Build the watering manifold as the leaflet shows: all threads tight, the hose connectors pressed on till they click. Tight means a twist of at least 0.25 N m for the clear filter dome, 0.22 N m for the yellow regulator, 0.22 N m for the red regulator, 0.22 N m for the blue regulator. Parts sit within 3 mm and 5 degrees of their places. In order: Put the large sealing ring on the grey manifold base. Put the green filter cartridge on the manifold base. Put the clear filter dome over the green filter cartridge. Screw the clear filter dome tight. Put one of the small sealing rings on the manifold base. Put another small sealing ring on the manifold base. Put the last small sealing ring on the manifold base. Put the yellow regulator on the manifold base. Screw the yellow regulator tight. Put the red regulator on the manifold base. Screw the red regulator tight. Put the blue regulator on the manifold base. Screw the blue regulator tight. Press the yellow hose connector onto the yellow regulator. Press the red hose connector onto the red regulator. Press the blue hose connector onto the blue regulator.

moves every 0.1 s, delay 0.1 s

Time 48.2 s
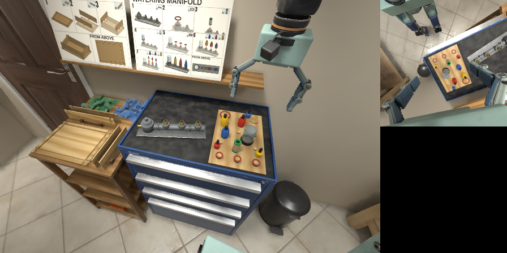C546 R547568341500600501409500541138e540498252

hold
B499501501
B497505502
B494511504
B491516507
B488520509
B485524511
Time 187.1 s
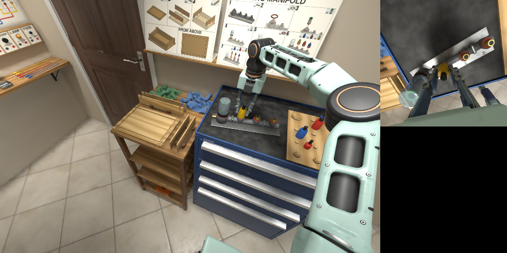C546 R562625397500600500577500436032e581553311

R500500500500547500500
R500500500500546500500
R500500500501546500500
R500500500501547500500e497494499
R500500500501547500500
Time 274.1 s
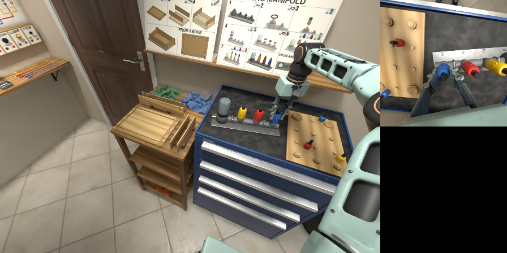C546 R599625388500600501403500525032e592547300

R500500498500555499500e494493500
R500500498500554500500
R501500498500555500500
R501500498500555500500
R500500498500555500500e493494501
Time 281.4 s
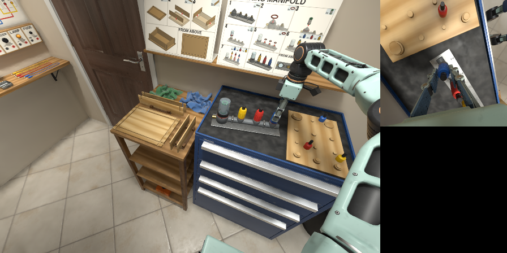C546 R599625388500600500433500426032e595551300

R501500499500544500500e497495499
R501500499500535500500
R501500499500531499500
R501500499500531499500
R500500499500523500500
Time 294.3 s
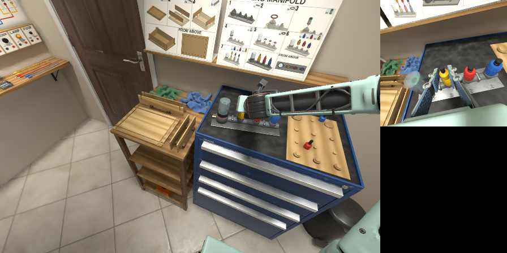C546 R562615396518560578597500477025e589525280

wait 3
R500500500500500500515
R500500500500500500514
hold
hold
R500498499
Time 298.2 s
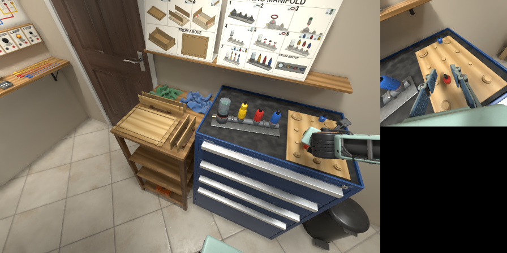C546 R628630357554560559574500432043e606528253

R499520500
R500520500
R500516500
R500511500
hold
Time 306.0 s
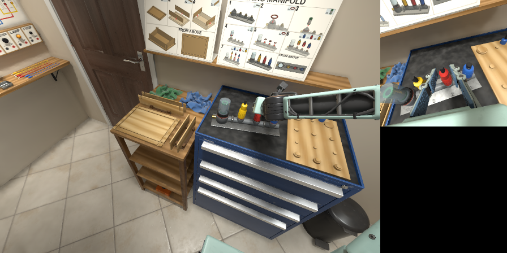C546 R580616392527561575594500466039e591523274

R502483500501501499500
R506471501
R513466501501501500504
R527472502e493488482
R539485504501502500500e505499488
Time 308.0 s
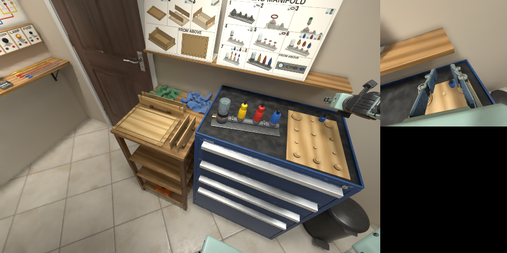C546 R668619398542552575587499451043e611543271

R507522502501501500500
R504520500
R502515500
R500508500
hold
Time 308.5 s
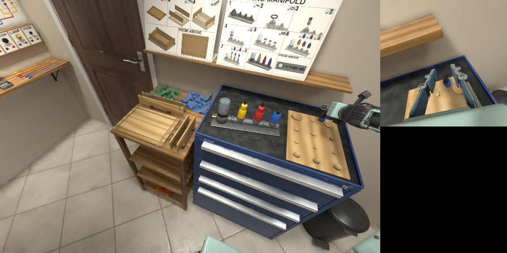C546 R670627398542551575587500451043e616553270

hold
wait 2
R499504501
R498509501499499500500
R498515500e507514498
R498518500e510520496
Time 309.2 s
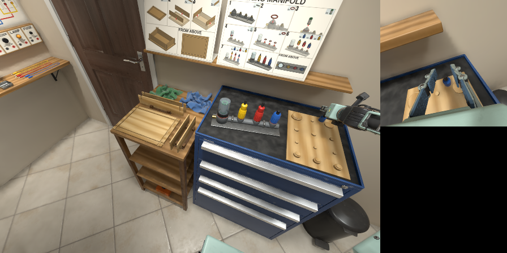C546 R669630399542552574587499451043e618556270

R500521499e509521497
R500520500
R500516500
R500510500
R500505500
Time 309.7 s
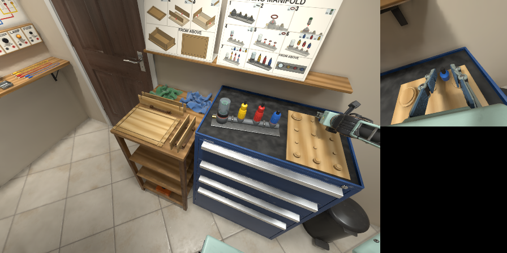C546 R669640398542552574587500451043e621565270

hold
hold
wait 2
R499500500500500500469
hold
hold
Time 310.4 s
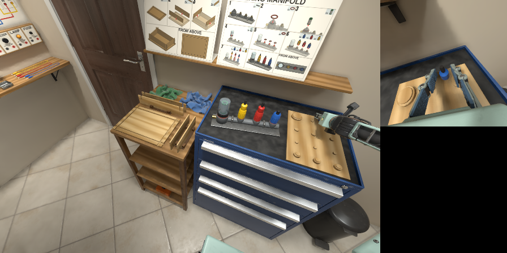C546 R669640398542552574587500451037e621565270

hold
hold
hold
R500497500
R500491500501500500500
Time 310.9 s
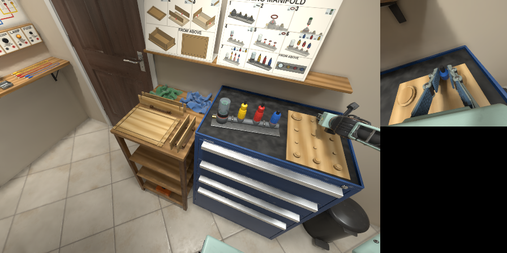C546 R669640398542552574587500451025e621565269

R499480500
R498467499
R489460497
R476459496499499501500
R465467494499498500500
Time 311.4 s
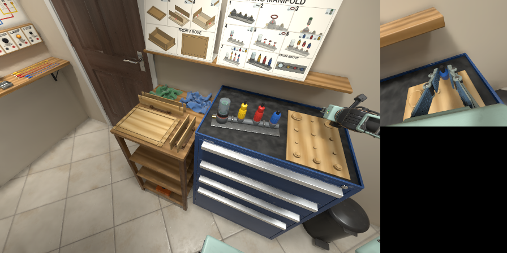C546 R665625398541551575587500452025e615549268

R456478492500498500500
R450485491500498500500e497485483
R448489490500497500500
R448490491500497500500
R449490492500497501500
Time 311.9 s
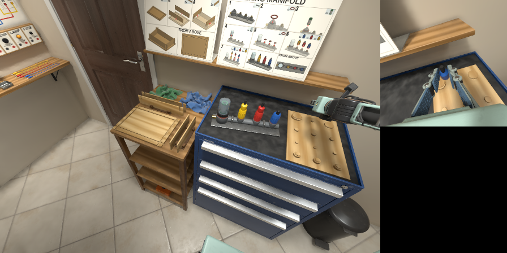C546 R640614393538551577589500455025e612539260

R448490491500497501500
R447490491500497500500e490486496
R449491491500497500500e490487499
R452492492499497500500e489487501
R459495493
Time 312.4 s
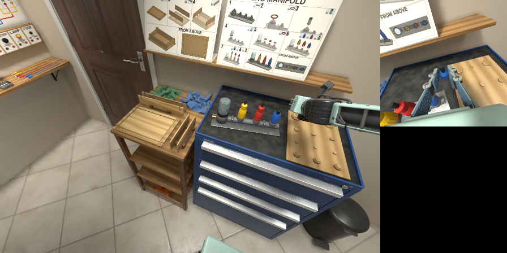C546 R612609389534551579592500460025e607531259

R469499495500498500500
R479503497
R489507498
R495507500
R498504500
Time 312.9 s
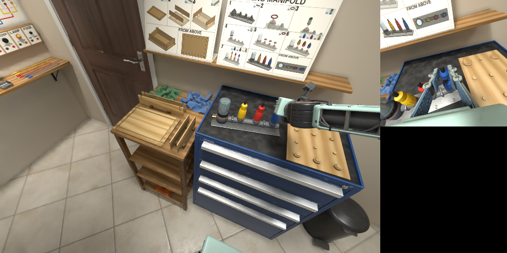C546 R599610387532551579593500462025e606531261

hold
hold
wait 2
R501501500
R501503500
R501505500
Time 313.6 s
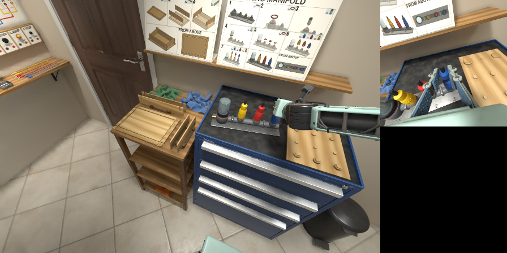C546 R599611387532552579593500462025e606531261

R501506500
R500506500
R500506500
R500507501
R500507501
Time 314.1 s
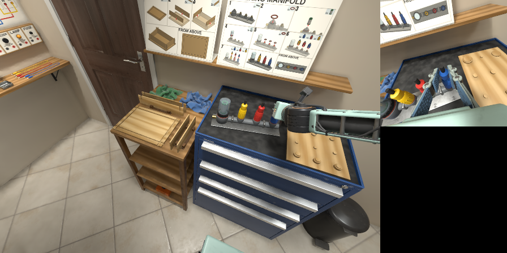C546 R599613387532551579593500462025e608533262

R500508501
R500507501
R500509501499500501500
R500510501
R500512501
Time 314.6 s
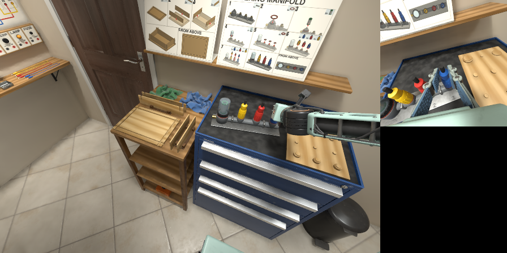C546 R599616387532551580593500462025e609535263

R500512501
R500501501500500500500
R500501501499500501500
hold
hold
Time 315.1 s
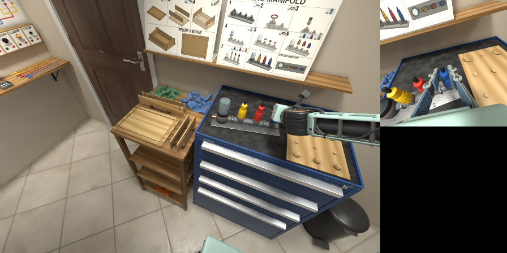C546 R599616387532552579593500462025e608535263

R500501501
hold
hold
R500500501
R500498501
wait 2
R500498501500500500515
R500498501500500500513
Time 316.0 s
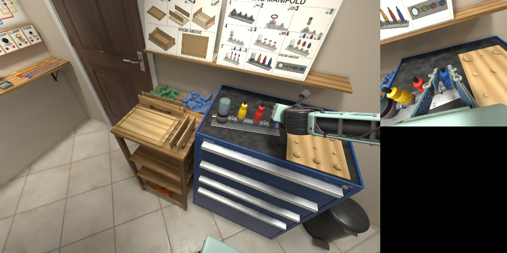C546 R599616387532552579593500462025e608534263

hold
hold
R500498499
R500493498
R498485497500499500500
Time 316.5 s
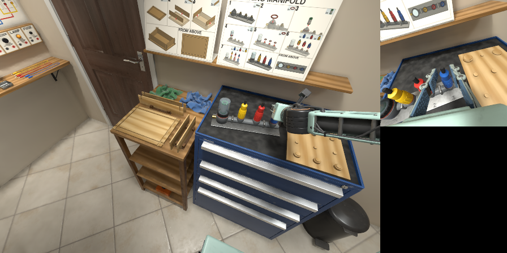C546 R599614387532552579593500462038e607533262

R496475495
R490468497499498500540e478472487
R481466503497497501540e470469492
R475468509495496501540e465470498
R473473512495495501540e467475502
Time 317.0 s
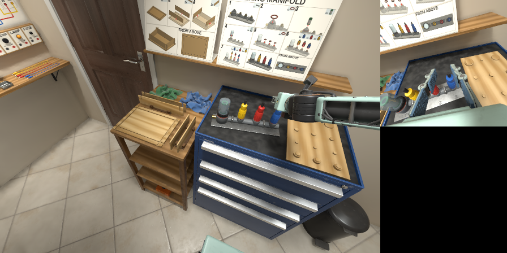C546 R593599387528555579594500466055e593518258

R477479511496495501539
R485486507498497501500
R491492504499498501500
hold
hold
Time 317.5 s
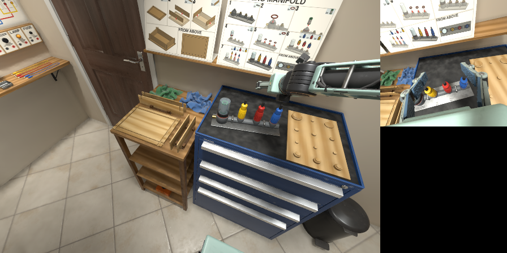C546 R583590391522559577596500472100e585513259

hold
hold
hold
hold
hold
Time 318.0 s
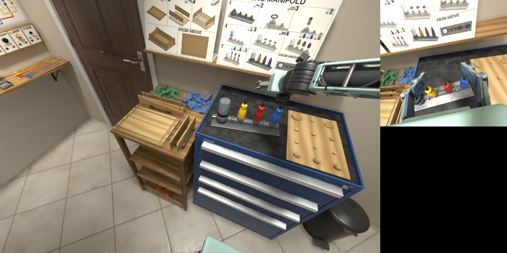C546 R583590391522559578596500472100e585513259

hold
hold
hold
hold
hold
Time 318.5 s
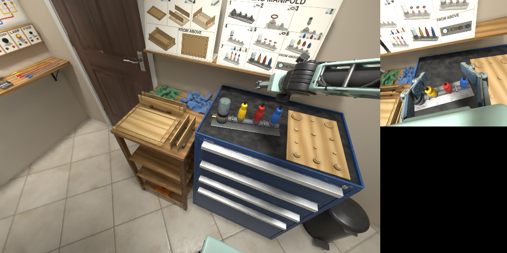C546 R583590391522559578596500472100e585513259

done
